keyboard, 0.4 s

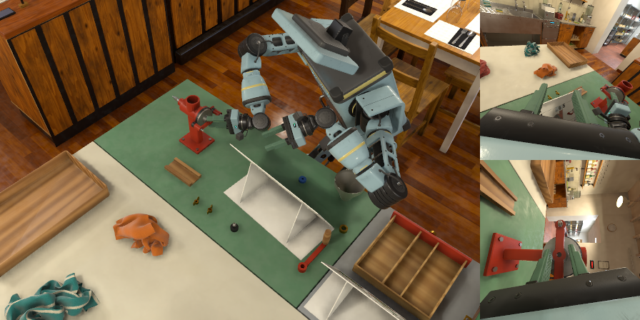R -120 1310 1311, -98 12 14, -15 -97 -17, 32. L 92 1137 1045, -91 40 -12, -14 -1 99, 49. Base. Camera 1501, 0 76 65, 100 0 0

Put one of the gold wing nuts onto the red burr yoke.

R> f1 z11
